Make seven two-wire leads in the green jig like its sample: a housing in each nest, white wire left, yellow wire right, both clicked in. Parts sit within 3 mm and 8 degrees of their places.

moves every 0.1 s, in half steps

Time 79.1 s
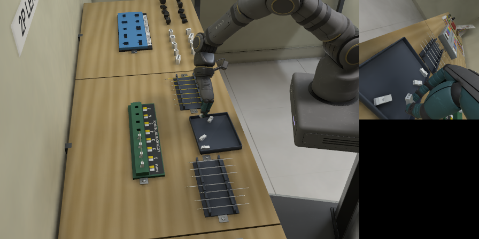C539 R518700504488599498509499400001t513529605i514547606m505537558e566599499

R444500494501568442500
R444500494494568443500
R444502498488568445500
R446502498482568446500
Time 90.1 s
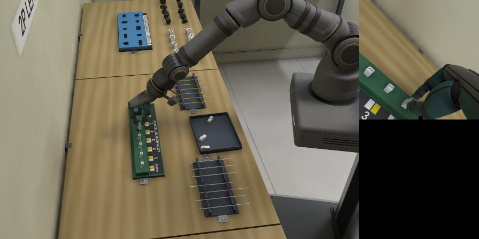C539 R470699491497600500400497493000t513532605i514547606m505538555e560607506

R496504504
R496504504
R496504504
R500504502
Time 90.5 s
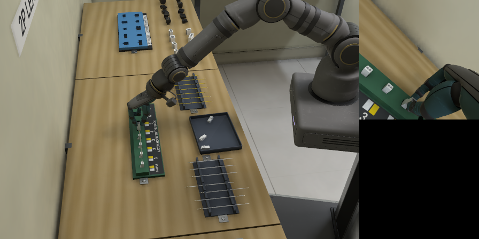C539 R469700492496600500400496494000t513532605i514547606m505538555e560608506

hold
R502504500
R502504502
R500504502
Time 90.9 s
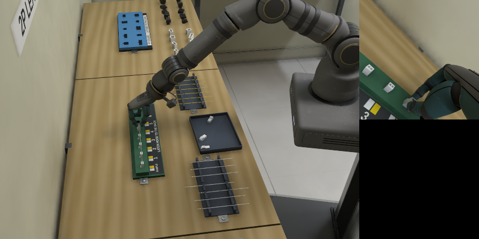C539 R469701492496600500400496494000t513532604i514547606m505538555e560608505

hold
hold
hold
hold
R502502500
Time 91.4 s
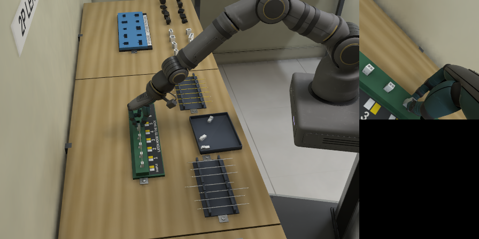C539 R469701492496600500400496494000t513532604i514547606m505538555e560609505

R502506500t501505498i500495498
R502510500t500502500i500498500
R500510502t500499500i500501500
Rt500499500
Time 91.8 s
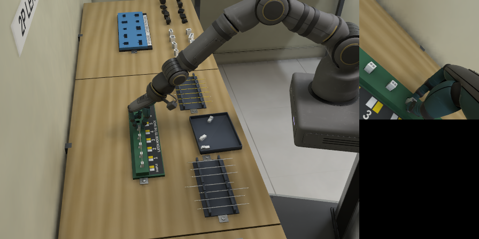C539 R469702492496600500400496494000t513531605i514549606m505538555e559609505

Rt500498500i500502500
Rt500497500i500503500
Rt500494500i499506500m500500501
Rm500500502
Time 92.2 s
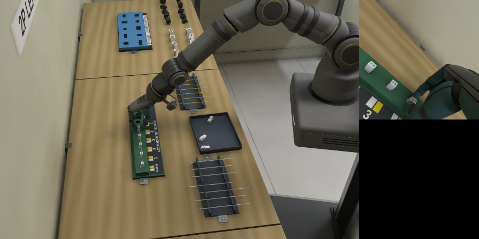C539 R469703492496600500400496494004t512528605i514552606m505538555e559610505

Rm500501503
Rm500499505
Rm500499503
Ri500499499m500499503
R500496500
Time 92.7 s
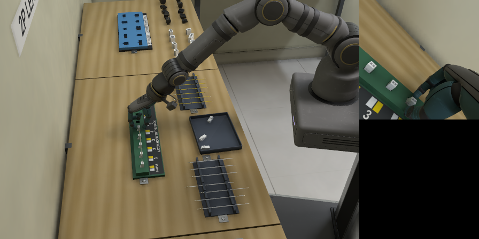C539 R469703492496600500400496494009t512524605i513555606m505537560e559610505

R500482500m500500502
R500464500
R502450502
R502448502
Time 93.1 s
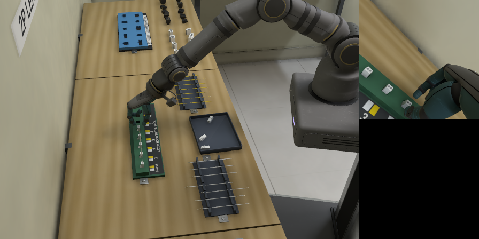C539 R469699491496600500400496494009t512524605i513554605m505537562e560607506

R500462502
hold
hold
hold
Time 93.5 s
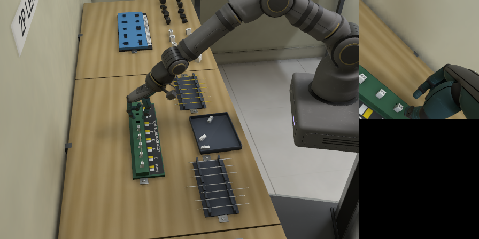C539 R469693492496600500400496494009t512524605i513554605m505537562e562605507

hold
R500498502502498502500
R494496504507492507500
R483488507515480517500
R473476508526464528500
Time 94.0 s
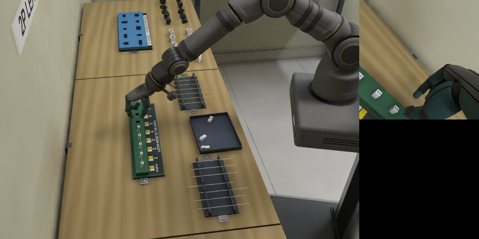C539 R467692492491599505401491487009t512524605i513554605m505537562e562605506

R466464503537444541500
R467454489546424548500e507490483
R478450470550406552500e510488477
R504456448554388548500e512486473
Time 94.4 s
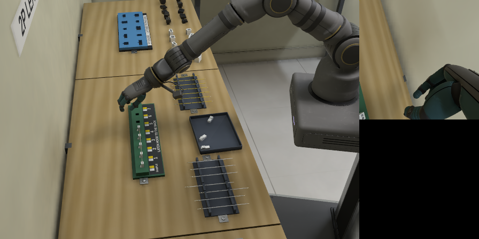C539 R461684490458589519423476441009t512524605i513554605m505537562e563603503

R539468435553374540500e514484471
R580486432552362528500e514484471
R621504443549358512500e516482473
R653518468544360496500e518482473
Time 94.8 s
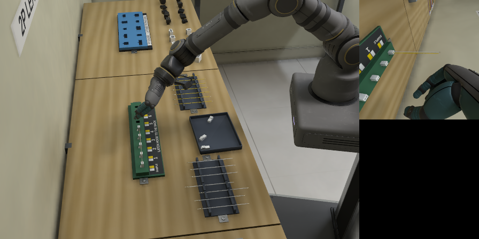C539 R474682478435576499494495400009t512524605i513554605m505537562e566600498

R675522498538370481500e518484475
R682518527533384466500e516486477
R675508548527402460500e516488481
R656496557521420458500e513490485
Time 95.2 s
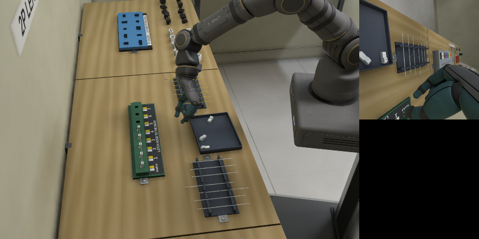C539 R505685481458588478558507419009t512524605i513554605m505537562e569597495

R626488556517440461500e509494489
R591486545513460469500e505496490
R552488528508476479500
hold
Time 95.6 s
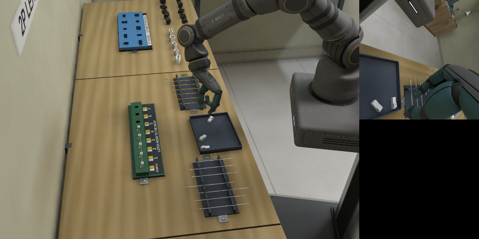C539 R520683488478595477575501434009t512524605i513554605m505537562e571595493

R506498504
hold
hold
R500512502
R500528502
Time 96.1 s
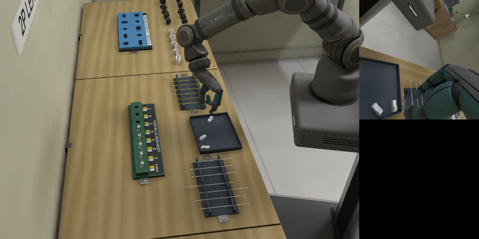C539 R521683488480595477577500436009t512524605i513554605m505537562e570596493

R500554502
R498572502
R498572502500502500500
R498556500
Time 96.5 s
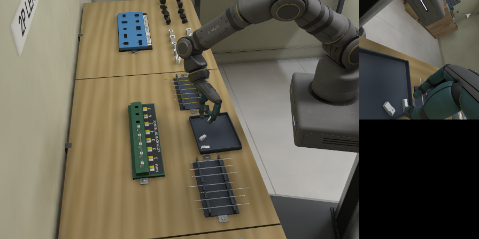C539 R521692489480595477577500436009t512524605i513554605m505537562e566601492

R500532502
hold
hold
hold
hold
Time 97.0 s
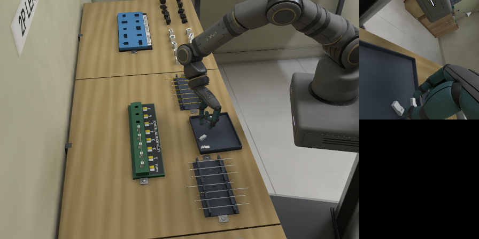C539 R521698489480595477576500435009t512524605i513554605m505537562e565603492

R498506500491500507500
R498514498481500517500
R496530496464498529500
R494542496455498537500
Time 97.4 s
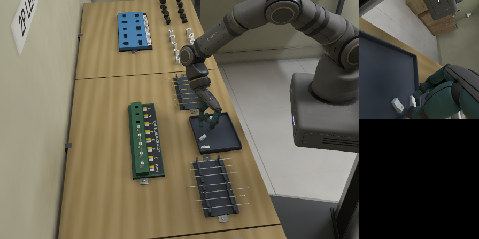C539 R520700488473591468576500435009t512524605i513554605m505537562e564604495

R494546496459498535500
R494540498472500526500t500503500i500498500
R498528498485500513500t500504499
R500518500t500505499i500497499m500500498
